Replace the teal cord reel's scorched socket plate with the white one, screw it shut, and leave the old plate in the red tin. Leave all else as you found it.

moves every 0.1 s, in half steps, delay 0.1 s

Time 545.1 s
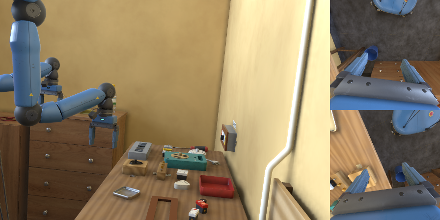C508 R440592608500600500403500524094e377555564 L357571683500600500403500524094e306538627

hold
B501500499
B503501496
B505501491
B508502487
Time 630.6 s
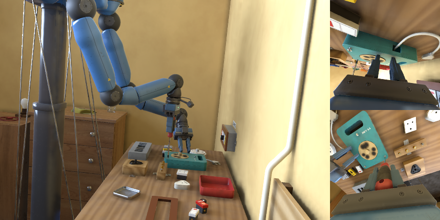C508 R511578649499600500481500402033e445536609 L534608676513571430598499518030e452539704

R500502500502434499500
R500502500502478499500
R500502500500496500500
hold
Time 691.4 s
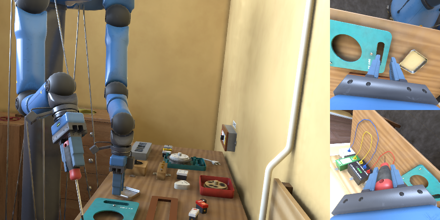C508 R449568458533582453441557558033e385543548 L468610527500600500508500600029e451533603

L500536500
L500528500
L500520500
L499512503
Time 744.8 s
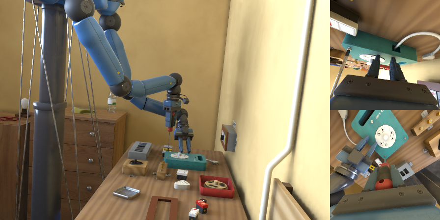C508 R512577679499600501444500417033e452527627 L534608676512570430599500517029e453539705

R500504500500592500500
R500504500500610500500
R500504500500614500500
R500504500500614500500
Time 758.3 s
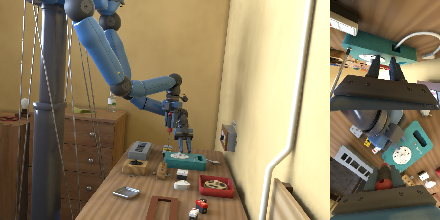C508 R512578679499600499579500439033e452527627 L534608676512570430599500517029e453539705

R501496502500410500500
R500500500500390500500
R502500499500388500500
R502500499500388500500
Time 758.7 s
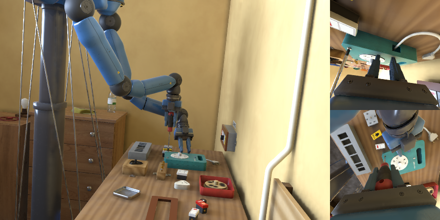C508 R512577679500600499600500493033e452527627 L534608676512570430599500517029e453539705

R501498502500388500500
R500500500500386500500
R500500500500386500500
R502500499500388500500
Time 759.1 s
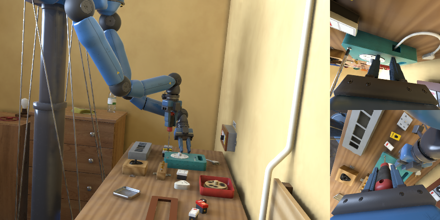C508 R512577679501600499577500563033e451527627 L534608676512570430599500517029e453539705

R502500499500388500500
R500500500498386501500
R501498502498386501500
R501498502500386500500
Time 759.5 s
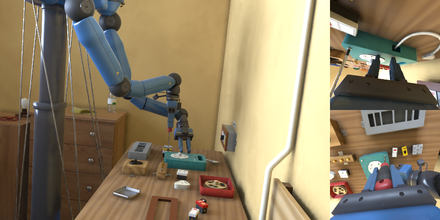C508 R512577678501600500491500600033e451527627 L534608676512570430599500517029e453539705

R500500500500388500500
R500500500500388500500
R500500500500386500500
R500500500500386500500
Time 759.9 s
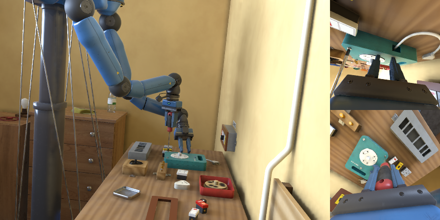C508 R512577679501600501418500557033e451527626 L534608676512570430599500517029e453539705

R498500501500388500500
R498498501500388500500
R500498500500386500500
R502500499500386500500
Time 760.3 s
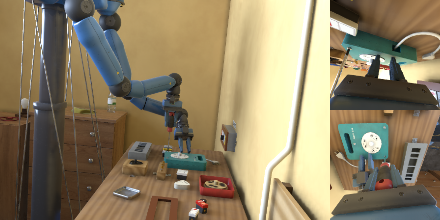C508 R512577679500600501403500474033e451527626 L534608676512570430599500517029e453539705

R500500500500396500500
R500502500500436500500
R500506500500486500500
R500506500500544500500
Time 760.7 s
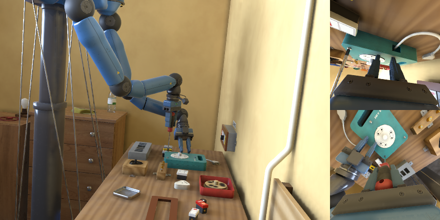C508 R512577679499600501443500418033e452527627 L534608676512570430599500517029e453539705

R500504500500590500500
R500504500500610500500
R500504500500614500500
R500504500500616500500
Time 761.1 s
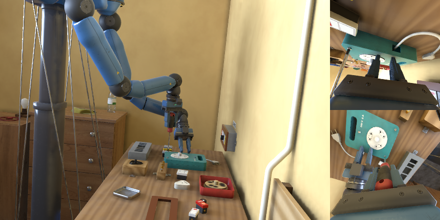C508 R512578679500600501409500460033e451527626 L534608676512570430599500517029e453539705

R502504499500616500500
R502504499500614500500
R500504500500614500500
R500504500500614500500
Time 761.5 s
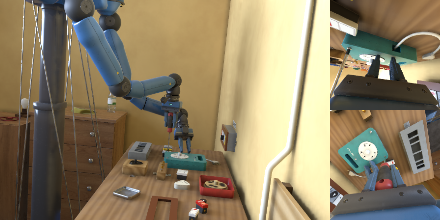C508 R512578679501600501410500544033e451527626 L534608676512570430599500517029e453539705

R500504500500616500500
R500504500500616500500
R500504500500614500500
R499504498502614499500
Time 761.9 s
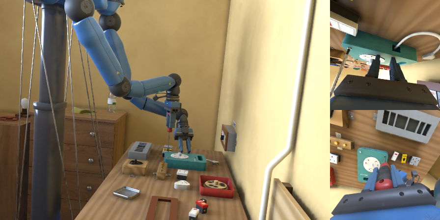C508 R512578679501600500476501597033e451527627 L534608676512570430599500517029e453539705

R499504498502614499500
R502504499501616502500
R502504499501616502500
R500504500500616500500
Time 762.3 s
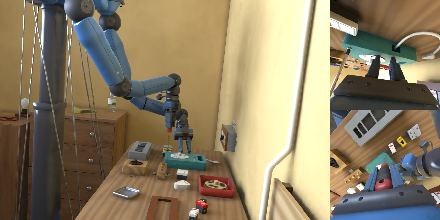C508 R512578679501600499558500581033e451527627 L534608676512570430598500517029e453539705

R498504501500614500500
R500504500500614500500
R500504500502614499500
R500504500502616499500
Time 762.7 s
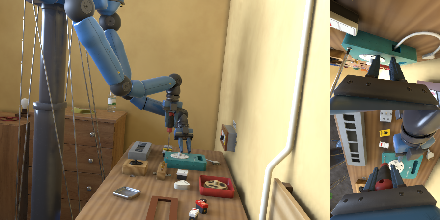C508 R512578679500600498600500508033e452526627 L534608676512570430599500517029e453539705

R500504500500608500500
R500504500500566500500
R500504500500524500500
hold
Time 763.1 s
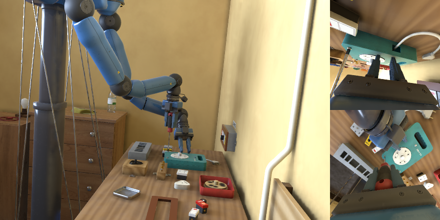C508 R512578679499600499581500441033e452527627 L534608676512570430599500517029e453539705

hold
R500500500
R500496500500494500500
R500494500500456500500
R500496500500416500500
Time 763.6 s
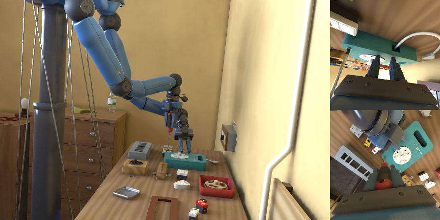C508 R512577678499600499581500441033e452527627 L534608676512570430599500517029e453539705

R502500499500400500500
R503500501500396500500
R501500502500396500500
R500498500500396500500
